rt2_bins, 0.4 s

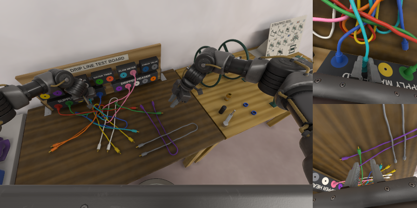R 549 -86 141, -7 41 -91, -98 -17 0, 28. L 631 409 69, 39 17 -91, -38 92 1, 14. Base. Head 0 54. Camera 119 -2 723, 59 0 -81, 0 -100 0

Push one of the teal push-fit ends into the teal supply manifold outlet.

0 128 128 128 128 128 128 190 118 123 128 128 128 128 255 128 128 128 128 128
